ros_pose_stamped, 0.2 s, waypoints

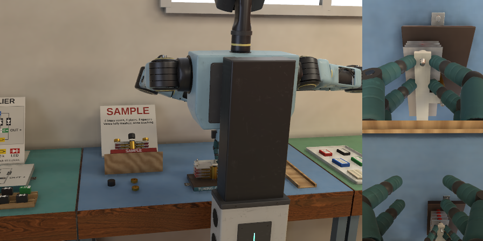R 344 -241 158, 0 9 -100, -100 -1 0, 50, tips 18 -33 131, 19 33 131, -19 33 131, -19 -33 131. L 289 -36 87, 0 0 -100, -100 1 0, 13, tips 19 15 130, 19 -15 130, -19 -15 130, -19 15 130. Base. Camera -1187 435 666, 95 -19 -26, -19 -98 2
right_pose: {position: {x: 0.3438, y: -0.2407, z: 0.1579}, orientation: {x: -0.709, y: 0.704, z: 0.030, w: 0.032}}
right_gripper: {position: 0.0501}
right_thumb: {thumb_x: 0.0185, thumb_y: -0.0331, thumb_z: 0.1305}
right_index: {index_x: 0.0186, index_y: 0.0331, index_z: 0.1309}
right_middle: {middle_x: -0.0186, middle_y: 0.0330, middle_z: 0.1308}
right_ring: {ring_x: -0.0186, ring_y: -0.0331, ring_z: 0.1307}
left_pose: {position: {x: 0.2893, y: -0.0357, z: 0.0866}, orientation: {x: 0.705, y: -0.709, z: -0.001, w: 0.002}}
left_gripper: {position: 0.0134}
left_thumb: {thumb_x: 0.0187, thumb_y: 0.0146, thumb_z: 0.1298}
left_index: {index_x: 0.0186, index_y: -0.0150, index_z: 0.1301}
left_middle: {middle_x: -0.0186, middle_y: -0.0148, middle_z: 0.1303}
left_ring: {ring_x: -0.0186, ring_y: 0.0148, ring_z: 0.1300}
base: {forward: 0.0000, left: 0.0000, turn_left: 0.000}

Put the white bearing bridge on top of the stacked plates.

right_index: {index_x: 0.0186, index_y: 0.0332, index_z: 0.1310}
right_middle: {middle_x: -0.0186, middle_y: 0.0331, middle_z: 0.1309}
right_ring: {ring_x: -0.0186, ring_y: -0.0332, ring_z: 0.1308}
left_pose: {position: {x: 0.2893, y: -0.0345, z: 0.0825}, orientation: {x: 0.704, y: -0.710, z: -0.001, w: 0.001}}
left_gripper: {position: 0.0002}
left_thumb: {thumb_x: 0.0187, thumb_y: -0.0037, thumb_z: 0.1217}
left_index: {index_x: 0.0186, index_y: 0.0168, index_z: 0.1103}
left_middle: {middle_x: -0.0186, middle_y: 0.0180, middle_z: 0.1104}
left_ring: {ring_x: -0.0186, ring_y: -0.0170, ring_z: 0.1104}
base: {forward: -0.0002, left: 0.0001, turn_left: 0.000}
